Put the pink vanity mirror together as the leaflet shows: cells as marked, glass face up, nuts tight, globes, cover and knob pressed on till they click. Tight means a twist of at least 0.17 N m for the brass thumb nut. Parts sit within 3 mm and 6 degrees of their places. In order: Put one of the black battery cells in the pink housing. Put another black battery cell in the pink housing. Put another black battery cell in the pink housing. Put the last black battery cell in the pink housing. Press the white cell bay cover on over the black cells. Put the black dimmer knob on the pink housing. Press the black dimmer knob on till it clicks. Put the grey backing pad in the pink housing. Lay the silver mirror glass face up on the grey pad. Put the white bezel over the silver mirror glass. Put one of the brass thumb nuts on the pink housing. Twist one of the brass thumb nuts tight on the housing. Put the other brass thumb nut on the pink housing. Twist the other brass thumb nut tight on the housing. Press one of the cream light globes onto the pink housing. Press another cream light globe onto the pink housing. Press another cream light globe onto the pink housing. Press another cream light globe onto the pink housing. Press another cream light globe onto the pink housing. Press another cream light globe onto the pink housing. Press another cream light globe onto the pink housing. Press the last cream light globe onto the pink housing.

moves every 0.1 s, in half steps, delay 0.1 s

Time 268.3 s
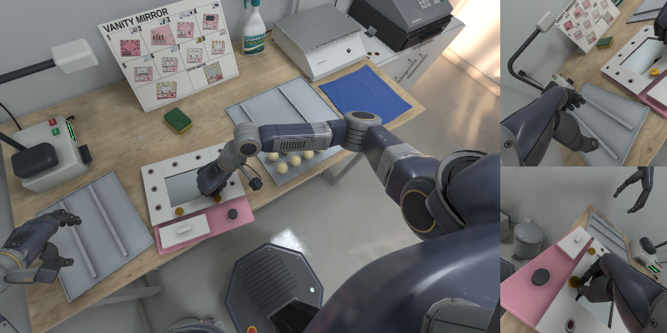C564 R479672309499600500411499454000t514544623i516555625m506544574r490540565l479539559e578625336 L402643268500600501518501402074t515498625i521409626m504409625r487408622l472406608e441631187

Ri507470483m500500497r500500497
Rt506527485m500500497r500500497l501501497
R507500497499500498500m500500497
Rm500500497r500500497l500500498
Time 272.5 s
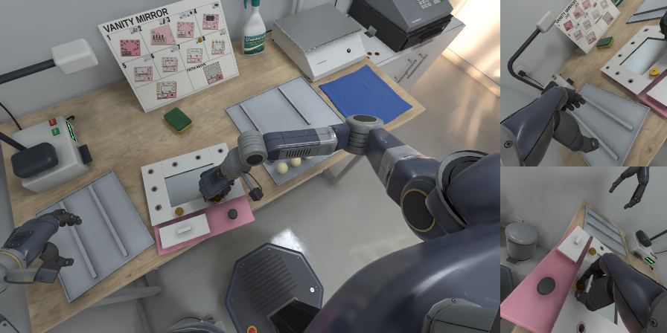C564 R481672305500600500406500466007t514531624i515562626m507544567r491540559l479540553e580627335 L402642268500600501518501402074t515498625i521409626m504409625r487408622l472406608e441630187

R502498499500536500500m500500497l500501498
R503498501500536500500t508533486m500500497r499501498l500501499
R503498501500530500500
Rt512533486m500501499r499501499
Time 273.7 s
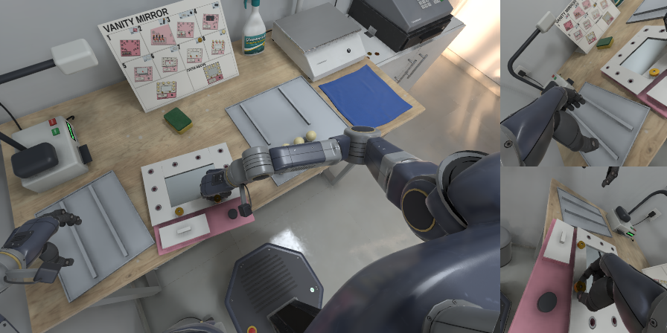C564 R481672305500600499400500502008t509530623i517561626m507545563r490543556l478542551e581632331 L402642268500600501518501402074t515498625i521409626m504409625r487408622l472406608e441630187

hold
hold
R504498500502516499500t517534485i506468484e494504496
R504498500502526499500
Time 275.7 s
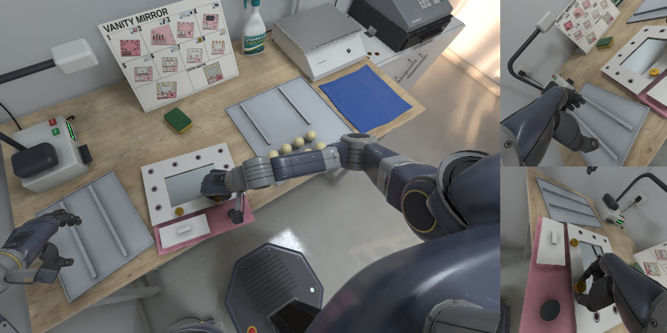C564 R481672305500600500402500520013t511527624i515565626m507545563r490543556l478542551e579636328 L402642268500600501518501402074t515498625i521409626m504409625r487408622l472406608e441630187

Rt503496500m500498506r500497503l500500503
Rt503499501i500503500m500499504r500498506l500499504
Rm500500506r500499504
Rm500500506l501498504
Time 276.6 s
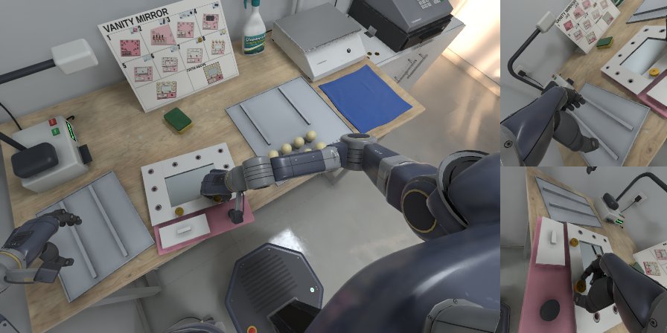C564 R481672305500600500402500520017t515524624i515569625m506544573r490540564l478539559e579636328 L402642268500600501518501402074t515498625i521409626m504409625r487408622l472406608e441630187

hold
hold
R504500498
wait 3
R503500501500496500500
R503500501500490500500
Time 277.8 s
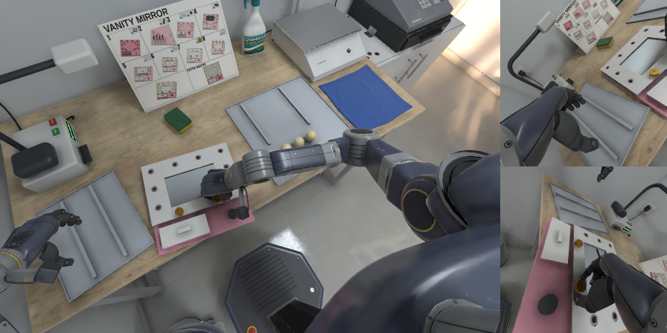C564 R481672305500600500400500502017t515524624i515569625m507544574r490540566l478539559e581632331 L402642268500600501518501402074t515498625i521409626m504409625r487408622l472406608e441630187

R503498501501426502500
R503498501499426503500
R502498499498424501500
R502498499500426500500
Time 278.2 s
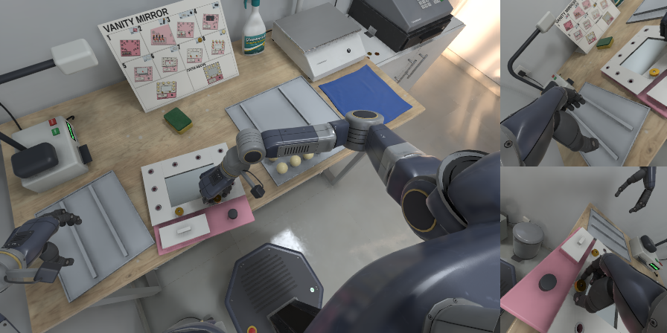C564 R481672305500600500414500449017t515524624i515569625m507544574r490540566l478539559e578623337 L402642268500600501518501402074t515498625i521409626m504409625r487408622l472406608e441630187

R501496497500436500500
R503498497498448501500e458484503
R504498498498470501500
R504498500500490500500
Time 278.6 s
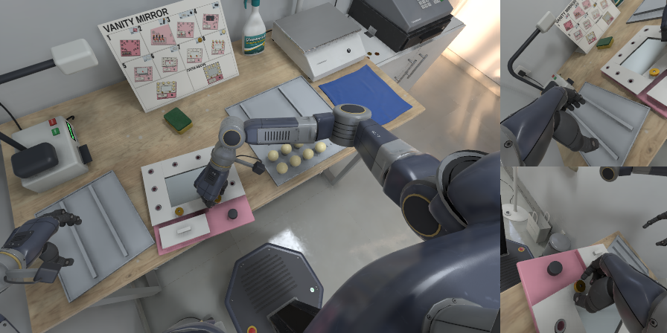C564 R481672305500600500448500415017t515524624i515569625m507544574r490540566l478539559e568620338 L402643268500600501518501402074t515498625i521409626m504409625r487408622l472406608e441630187

hold
hold
R502500499t500504500i500497500 L518508521t500497500i500503500m500504500r500504500l500504501
Ri500496500 L533518547500502500500t500489500i500511500m500512500r500512500l500511502
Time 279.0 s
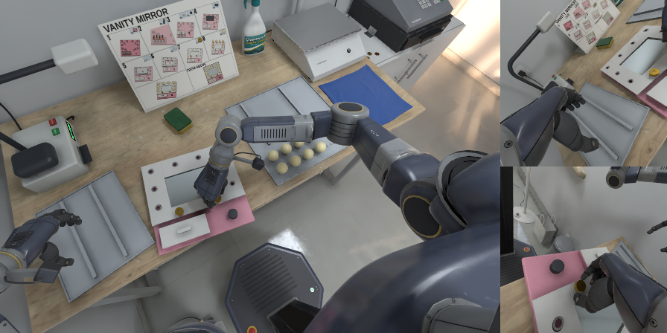C564 R481672305500600500452500413017t515524624i515569625m507544574r490540566l478539559e567619338 L402642268500600501518501402074t515498625i521409626m504409625r487408622l472406608e441631187

Rt500504500i500496500 L551528574500504500500t500489500i500511500l500508501
Rt500504500i500496500 L563536593500504500500t500498500i500501500m500501500r500504500
R505500507501498502500t500504500i500496500 L571538600500506500500t500492500i500503500m500502500r500502500l500502500e488514553
R507500512501496502500t500501500i500499500 L571538600501506502500t500502500i500501500m500501500e487510556
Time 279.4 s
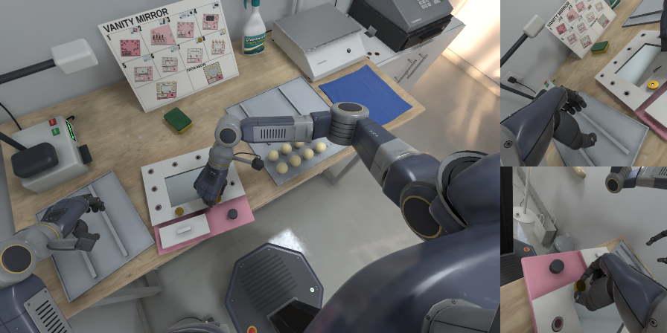C564 R481672305500600500451500413011t515529624i515565625m507544574r490540566l478539559e567619338 L412649284500600500515500401055t515489625i521418626m504419625r487419622l472416609e440634195

R509500522500496500500t500505498i501492498m500500499r500500499l501500499 L571540600501504502500t500495500i500505500m500503500e487512562
R509500531502494499500t501511496i502484495m500500497r500500497l501500497 L568540599500504500500t500500499i500502500
R512500538502494499500t501514495i503478493 L563536591502504499500t500494499i500503499
R513500540500494500500i503479494m500500497r500500497l501500497 L556530580503504501500t500501500i500499500
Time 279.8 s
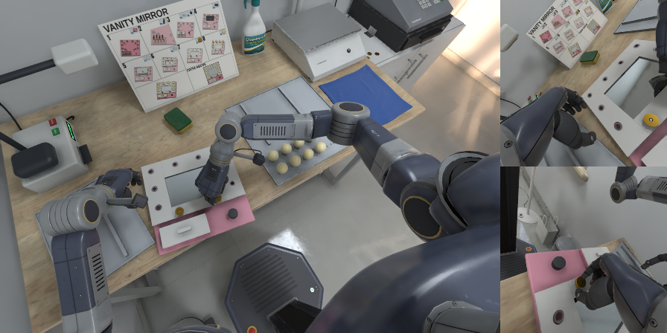C564 R482672308500600500455500411007t515535623i515569626m507544573r490540564l479539558e567619339 L427658305500600500511500401050t515485625i521421626m504420625r487420622l472418609e437636209

R512500538500494500500m500500497r500500497 L543522560501504502500t500501500i500499500
R509500537502494499500m500500497l500500498 L527514538
R509500535502492499500m500500497r500500497l500500498 L513506516
R510500535502492499500m500500497l500500498 L506500504
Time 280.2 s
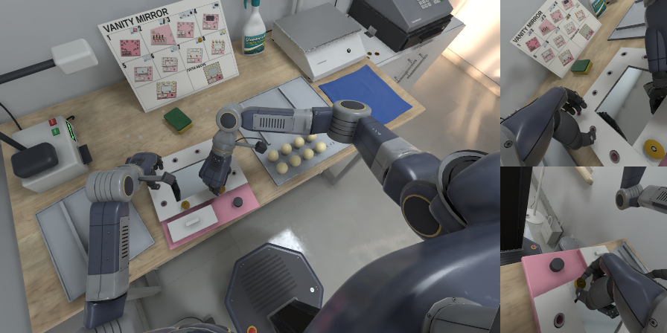C564 R484672315500600499460499408006t515535622i515568626m507544569r490540561l479539555e567618339 L436663319500600500509500400050t515485624i521421625m504420625r487420622l472418609e437637220

R510500535503494501500
R510500535503496501500m500500497r500501498l500501498
R510500528i503479494m500500497
R508500523502498499500m500501498r500501499
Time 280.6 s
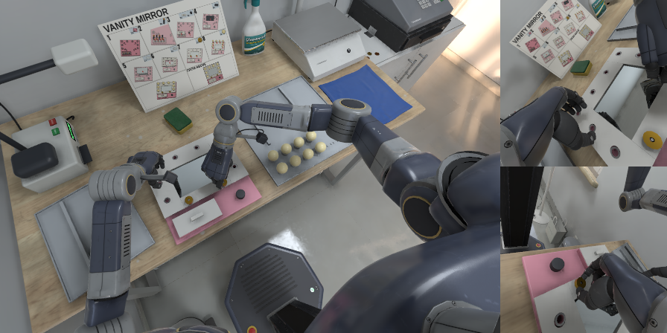C564 R485672321499600499465499406005t515536622i515569626m507544565r490540558l479540553e567617339 L437663320500600500509500400050t515485624i521421625m504420625r487420622l472418609e437638220

Rt502509498m500501498r500501499l500501499
hold
Rt502509497r499502499
hold
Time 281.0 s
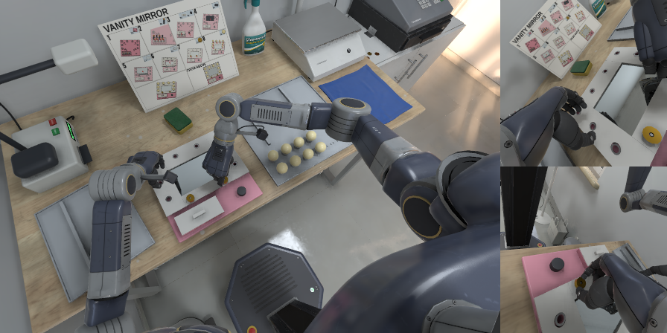C564 R486672323500600499467499406006t515536623i515569626m507545563r490541557l478541551e567616340 L437663320500600500509500400050t515485624i521421625m504420625r487420622l472418609e437638220

hold
hold
hold
L505498502
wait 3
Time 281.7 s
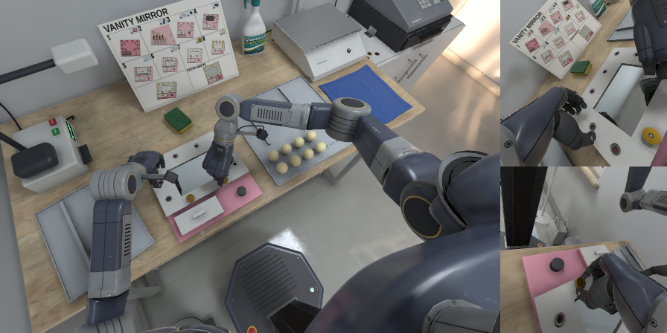C564 R486672323500600500467499406006t515536622i515569626m507545562r490542556l478541551e567616340 L437663320500600500509500400050t515485624i521421625m504420625r487420622l472418609e437638221

R503500503t501504499i501489498 L501510493500498500500
R504500498t500501500i500499500 L502520484500496500500e511510480
R503500492t500499500i500502500 L504526479500496500500
R502500488t500498500i500503500 L502528480500496500500
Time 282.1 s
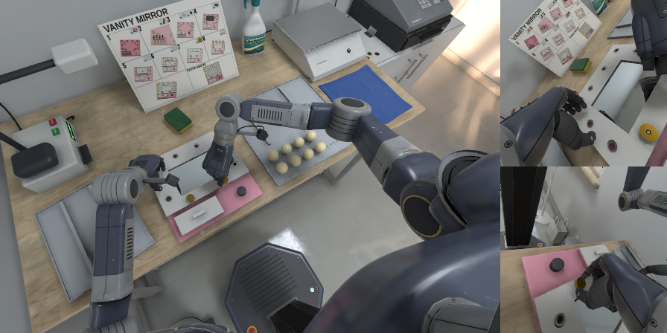C564 R486672323500600500466500406007t515535623i515570626m507545562r490542556l478541551e567616340 L437666318500600500511500401050t515485624i521421625m504420625r487420622l472418609e438639218

Rt500498500i500503500 L503524486
Ri500501500 L501520493
Rt501501499 L501514497
L501510497
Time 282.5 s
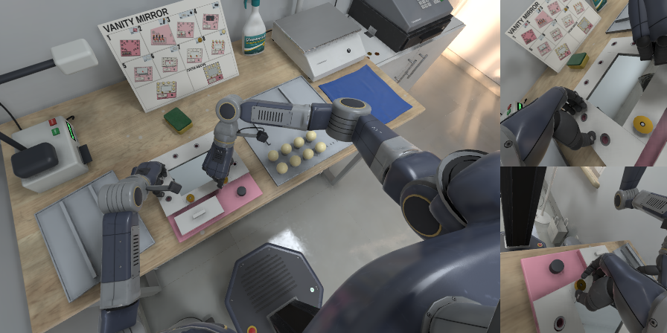C564 R486672322500600500466500406013t514531623i515573626m507545562r490542556l478541551e567617339 L437672316500600500512500401050t515485624i521421625m504420625r487420622l472418609e442642215

L502508499
L501508497
Rt501503499
Rt502503499
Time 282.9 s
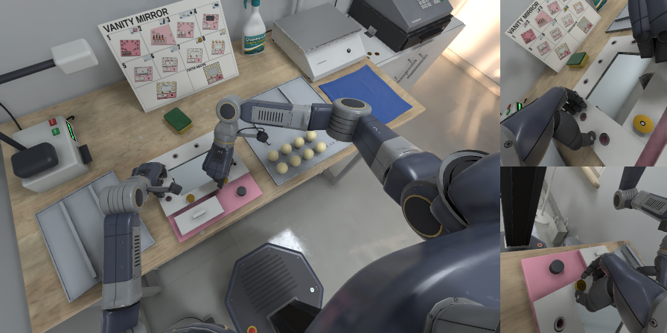C564 R486672321500600500466500406013t515530623i515572626m507545562r490542556l478541551e567617339 L437672316500600501512501401050t515485624i521421625m504420625r487420622l472418609e443643215

Rt502504499 Lt500501501
R501498497
hold
L501510497
L501514497t499501500
Rt501505500 L501516497
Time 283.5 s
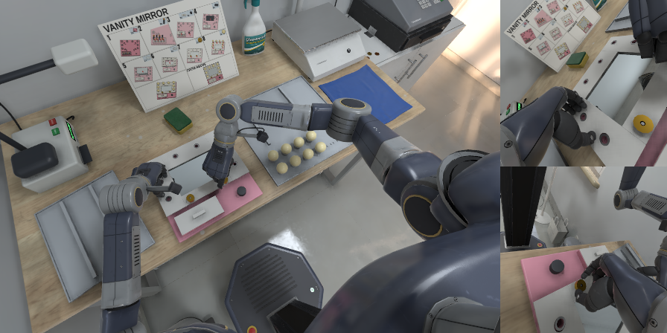C564 R486672321500600500466500406013t516531623i515572626m507545562r490542556l478541551e567617339 L437672316500600500512500401050t515485625i521421625m504421625r487420622l472418609e443642215

L501518497i500499500m499500500
Rt501505499
hold
hold
R499500498500502500500 Lm500499501
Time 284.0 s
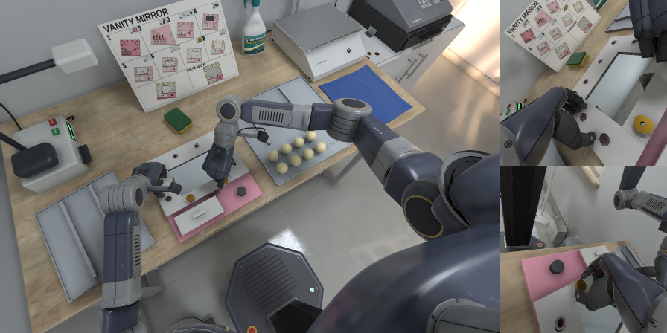C564 R486672321500600500466500406012t516532623i515572626m507545562r490542556l478541551e567617339 L437673316500600500512500401050t515486624i521421625m503421625r487420622l472418609e443642215

R499500498500506500500
R498500496500510500500
R498500496500514500500t500505498e512500503
R501500497500520500500 Li500498501
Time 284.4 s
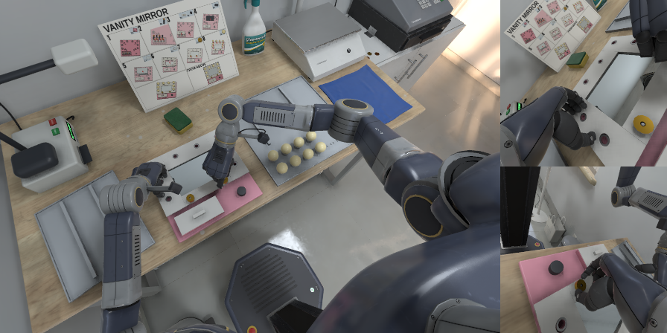C564 R486672321500600500461500408012t516531623i515572626m507545562r490542556l478541551e568617339 L437673316500600501512501401050t515486624i521421625m504421625r487420622l472418609e443642215

R501500497500526500500 Lm501499501
R498500496500532500500
R498498496500532500500t502505499
R498498496498520501500 Li500497500m500498501
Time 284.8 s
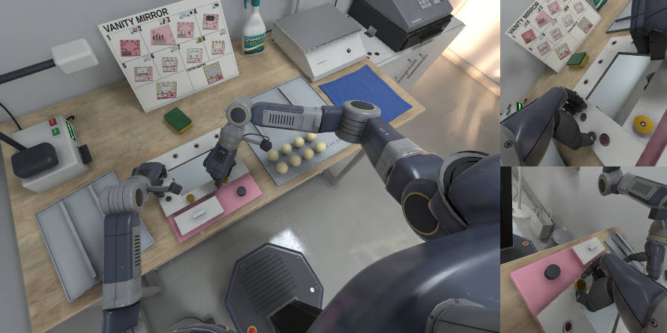C564 R486672321500600501443500418012t514532622i515572626m507545562r490542556l478541551e573619340 L437672316500600501512501401050t515486624i521422626m504421625r487420622l472418609e443643215

Rt503506499
R498500496500502500500
hold
Rt504506499
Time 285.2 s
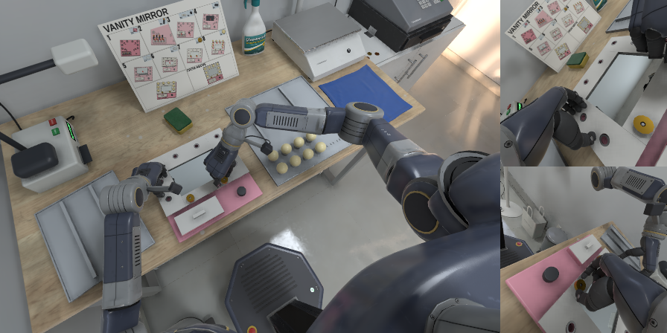C564 R486672322500600500438500422012t514532623i515572626m507545562r490542556l478541551e576620339 L437672316500600501512501401050t515486624i521420626m504421625r487420622l472418609e443643215

Rt503498501i500492499m499499512r500498510l501498509
Rt501496501 Lm500497500
R498500494t500496501i500492499
Ri500494500
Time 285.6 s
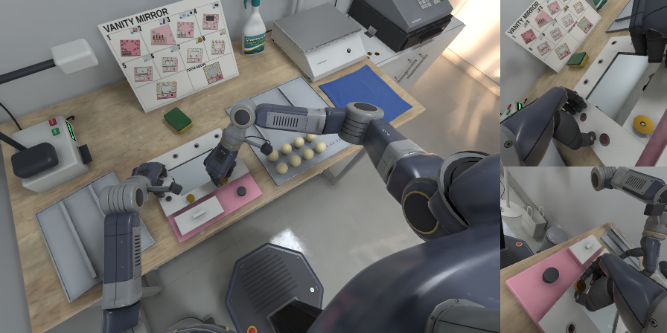C564 R486672321500600500438500422011t515528624i515566626m506543573r490540565l479539559e576620339 L437672316500600501512501401050t515486624i521420626m504421625r487420622l472418609e443643215

Ri500495500 L501518497
Rt501506499i501495499 Li500499500
Rt502519494i503483493m500500498r500500498l500500498
Rt503531488i505472486m500500497r500500497 Lm500500501
Rt504534486i506469484m500500497l501500497 Li500500499
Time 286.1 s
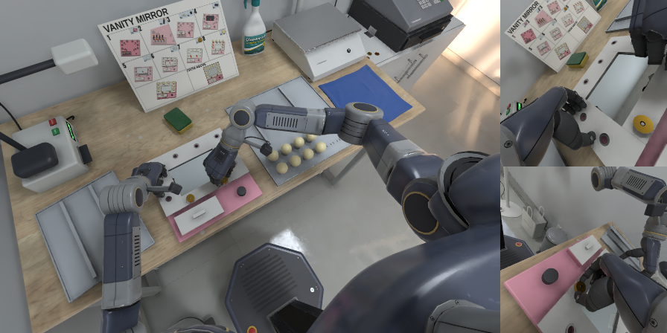C564 R485672321500600500438500422009t515529624i516562625m506544573r490540565l479539559e575620339 L437672316500600501512501401051t515486624i521420625m504420625r487420622l472418609e443643215

Rm500500497r500500497
Rm500500497r500500497l501501497
Ri506469485m500500497 Li500501501
Rt506533486m500500497r500500497l500500498
R499500503500504500500m500500497l500500498
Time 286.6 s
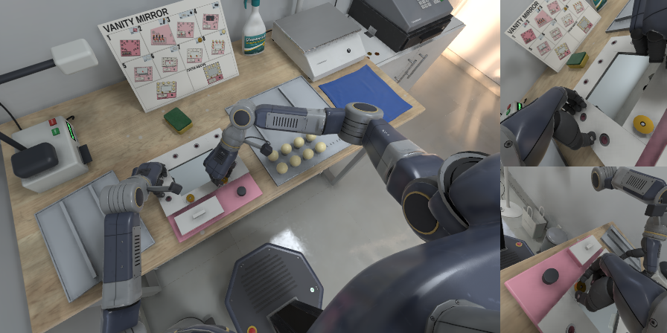C564 R486672321500600500438500422008t514529624i516561625m506544569r490540561l479540555e575620339 L437672316500600501512501401051t515486624i521420625m504420625r487420622l472418609e443643215

R498500501500516500500m500500497r500501497l500500498e512498502 Lt500500501m500500501
R500500500500530500500
R500500500500536500500m500500497r500501498l500501498
R499500503500538500500
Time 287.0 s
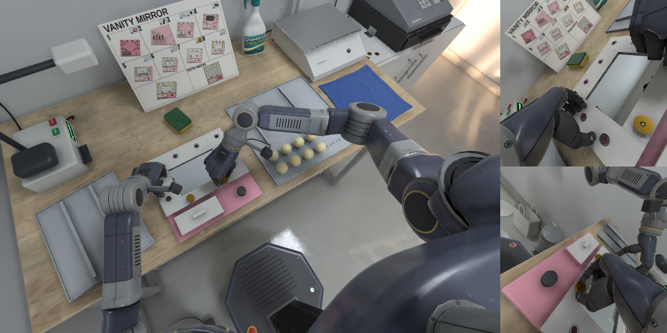C564 R486672321500600500429500429008t512529624i516561625m506544565r490541558l479540553e578620339 L437672316500600501512501401050t515486625i521421626m504420626r487420622l472418609e443642215

R499500503500538500500 Lm500501500
R499500503500534500500t512533486m500501499r500501499l500501499e522500500
R499500503502522499500 Lt500501500
Rt516533486r500502499
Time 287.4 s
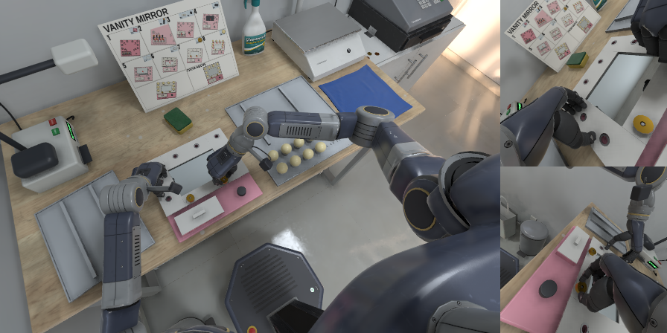C564 R486672320500600499413500450008t507530623i517561625m506545563r490542556l478541551e584621338 L437672316500600501512501401050t515485625i521421626m504420626r487420622l472418609e443642215

hold
R497500508501502502500t506532486i505471485 Lt500501500
hold
hold
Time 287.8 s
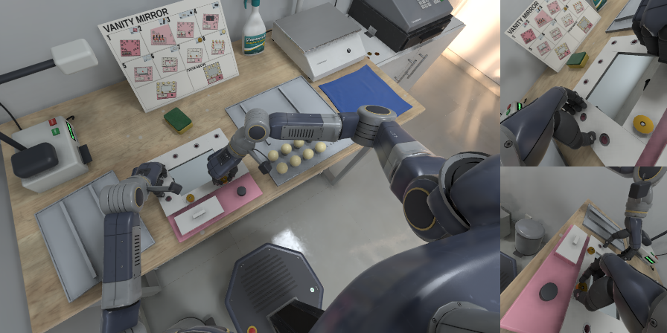C564 R486672320500600500411500453007t517530624i517560625m506545562r490543555l478542551e584621339 L437672316500600501512501401050t515486625i521421626m504420625r487420622l472418609e443642215

Lt500501500
hold
Li500500499m499502500
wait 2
R500500500500500500500
L500518496500498500500i500500501m500501500
hold
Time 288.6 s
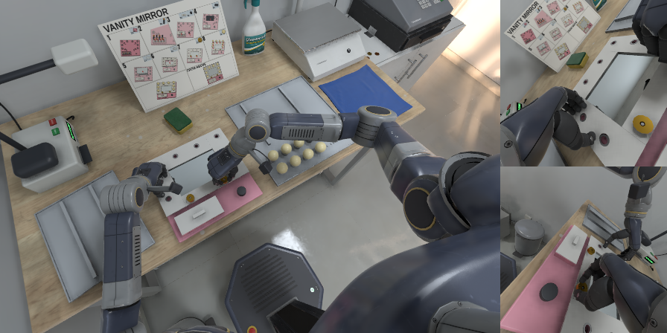C564 R486672320500600499412499453007t516531624i516559625m506545562r490543555l478542551e585621338 L437673316500600501512501401050t515486624i521421625m503421625r487420622l472418609e443642215

Lm501501500
R499500498500500500500
L501518497m501500500
Lm500499500
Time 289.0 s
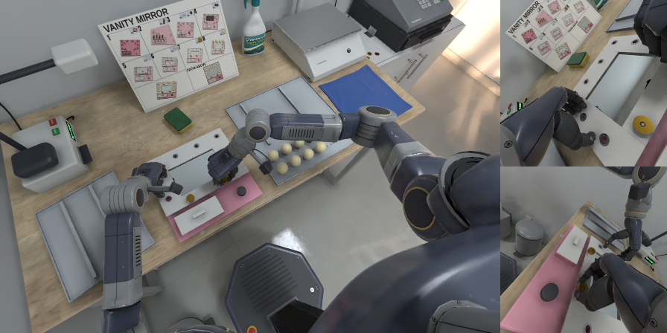C564 R486672319500600499412499453006t515531624i516559624m506545562r490543555l478542551e585622338 L437672316500600501513501401050t515486624i521421626m504422625r487420622l472418609e443643215

Rt498521490i505476487
Rt497516492
hold
Rt497514492i504478488m500500501r500500501l500500501
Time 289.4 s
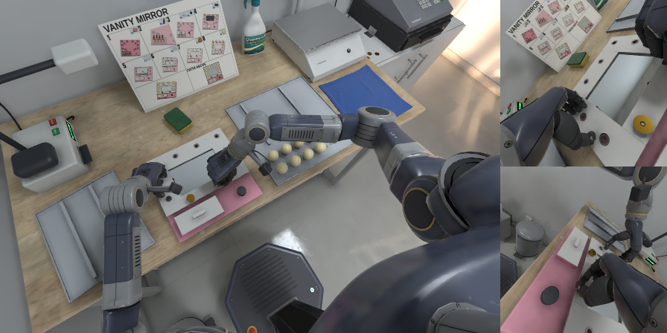C564 R486672318500600499412499453000t522546619i517553623m506545562r490543555l478542551e584622338 L437672316500600501513501401050t515485624i521420626m504421625r487420622l472418609e443643215

Rt496502498i502491496m500499504r500498504l501499503
Rt494485503i498510502m500497506r500496505l501497504
Rt494476504i497519503m500499509r500498508l501498507 Lt501501501i499501499
Rt493476504m500500507
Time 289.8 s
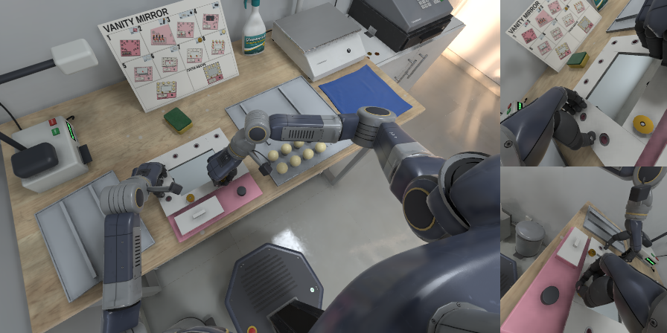C564 R486672318500600499412499453000t522544619i517555623m506543566r490541559l479540553e584622338 L437672316500600501513501401050t515485624i521420626m504421625r487420622l472418609e443643215

Rt492476505i499510502r500500504
Rt493486503m500500502r500500502l500500502 Li500499500
Rt499499501 Lt501501501
Rt501505500m500500501
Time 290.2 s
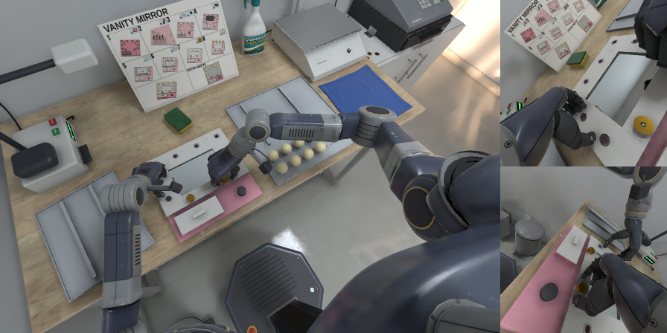C564 R486672320500600499412499453025t514518624i515572626m506543573r490540565l479539559e585622338 L437673316500600500513500401050t515486625i520421625m504421625r487420622l472418609e443642215

Lm500499501
Rt501504500 Lt501501500
R500500500
hold
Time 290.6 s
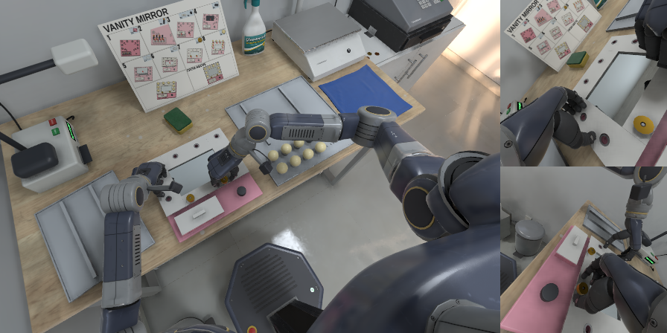C564 R486672319500600499412499453020t515523624i515572627m506543574r490540566l479539560e585622338 L437672316500600500513500401050t515486625i520421625m504421625r487420622l472418609e443642215

Lm500498501
hold
hold
hold
R497500499502502499500 Lm499498500
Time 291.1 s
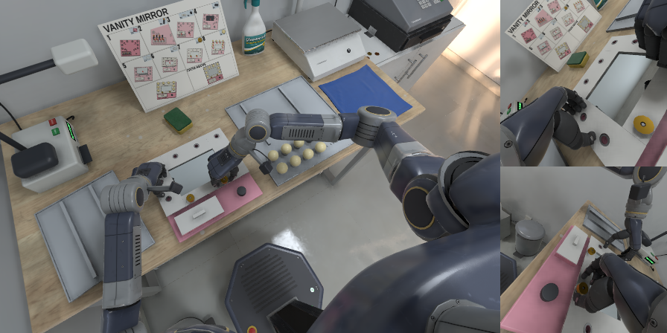C564 R486672319500600499412499453019t515524624i515572627m506543574r490540566l479539560e585622338 L437672316500600501513501401050t515486624i520421625m504421625r487420622l472418609e443643215

hold
R497500499
hold
hold
Rt500498500i499502500 L500494496t501502500m500498501r500499500
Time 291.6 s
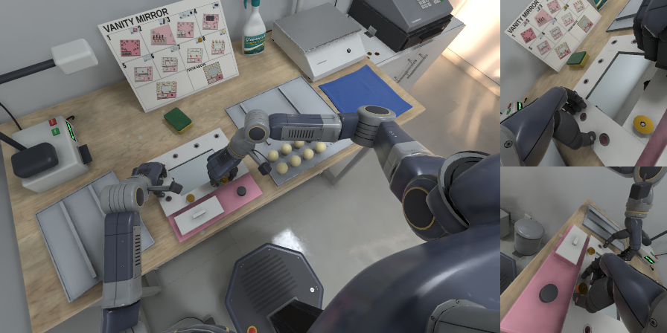C564 R486672319500600500411500454019t515524624i515572627m506543574r490540566l479539560e584621338 L437673316500600500513500401050t515486624i520421625m504420625r487420622l472418609e443642215

R501496502t500491500i499509500 L499466492
R508480508500504500500t500492500 L482436473t500501500
R520466517501508502500 L466424445m501501500
R549466533501516502500i500501499 L452434423500498500500t499499500e488478451
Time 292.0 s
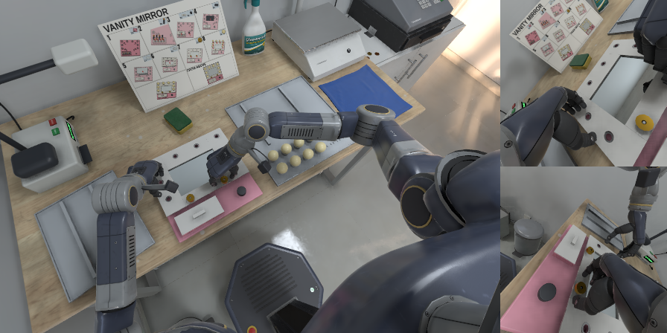C564 R486670321500600500411500455029t515517624i514580627m506543574r490540566l479539560e585621339 L435666314500600500513500401053t516487624i520421625m503418626r487419622l472418609e441641214

R576474546500524500500i501499499 L441450412500496500500e495480443
R590482553500528500500 L437460409e504484442
R593484556500530500500 L437462409e505484446
R593484554499530498500i500499500 L436462410498498501500e503480451
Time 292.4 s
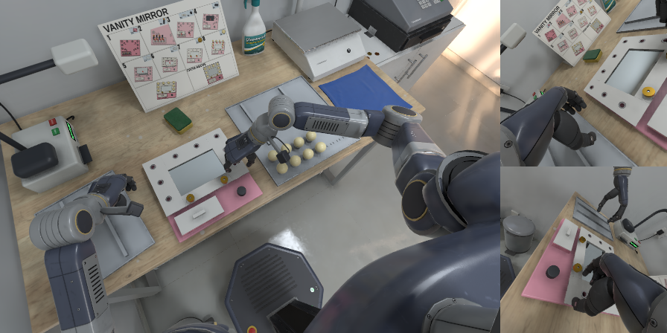C564 R500664330499600500405499470031t515516624i515580626m506543574r490540566l479539560e602620336 L422654295500600501515501401052t515487624i520421625m504419626r487419622l472418609e440637201

R590486553499528498500 L436462412499496498500e501478456
R579490547500524500500 L444466420499496498500e499478461
R564494538502520499500i500499500 L453472431
R543504525501514497500e531496480 L465480450
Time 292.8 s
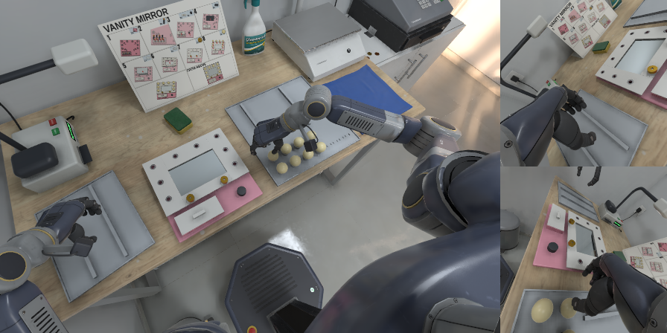C564 R520661342499600500400499492031t515515624i515579626m506543574r490540566l479539560e620619327 L408645276500600501517501401052t515486624i520421625m504419626r487419622l472418609e441633191

R523514514499508498500e515498489 L478486468
R509512507 L489494485
L498498494
hold
